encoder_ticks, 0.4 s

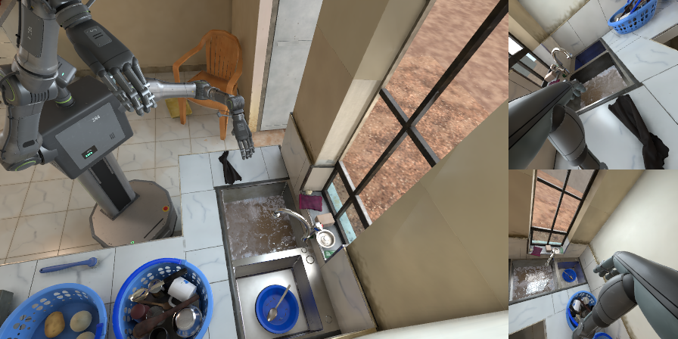R joints 145 15 10 16 -115 19, 592 -19 1659, 0 0 -100, 100 0 0, 114, tips 18 -13 147, 25 124 148, 5 125 149, -15 125 145, -33 123 122. L joints 17 64 104 79 -75 -16, 584 498 955, 1 -1 -100, -82 57 -1, 114, tips 17 43 126, 25 -154 126, 4 -155 126, -15 -155 122, -36 -147 102. Torso joints 710. Camera 1111 -315 2103, -26 52 -81, 83 55 8
3694,2223,2161,2226,740,2265,114,18,-13,147,25,124,148,5,125,149,-15,125,145,-33,123,122,2243,2779,3226,2951,1195,1867,114,17,43,126,25,-154,126,4,-155,126,-15,-155,122,-36,-147,102,710

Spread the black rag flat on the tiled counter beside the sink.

3695,2223,2160,2226,741,2265,114,18,-13,147,25,124,148,5,125,149,-15,125,145,-33,123,122,2226,2763,3251,2905,1203,1878,114,18,36,134,25,-144,135,4,-146,134,-15,-146,130,-34,-141,108,710
